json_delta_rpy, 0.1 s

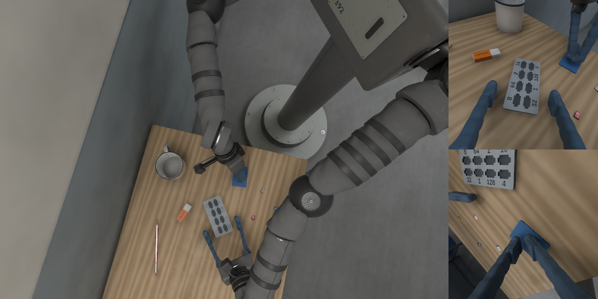R 479 205 21, -10 46 -88, 18 -86 -47, 6. L 607 332 21, -2 -79 -61, -100 2 0, 96. Camera 544 231 889, -6 -15 -99, -90 43 -1

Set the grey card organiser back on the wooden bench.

{"right": {"position": {"x": 0.2, "y": -1.8, "z": 0.0}, "grip": 0.07}, "left": {"position": {"x": 2.5, "y": 3.1, "z": 0.0}, "rotation": {"roll": 0.0, "pitch": 0.0, "yaw": 1.2}}}
